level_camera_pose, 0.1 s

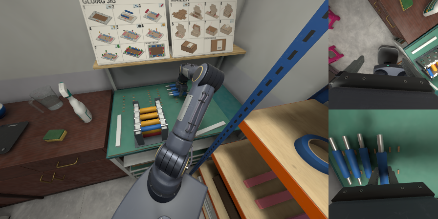R 125 578 672, -5 99 13, 21 13 -97, 25. L -490 247 55, 0 100 0, 53 0 85, 110. Base. Head -58 49. Camera 639, 0 76 66, 100 0 0
R531644418495599513521513403025 L377562264500600500553500585110 B500500500 E500500

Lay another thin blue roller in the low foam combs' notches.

R526636409490599511518513403014 E501499
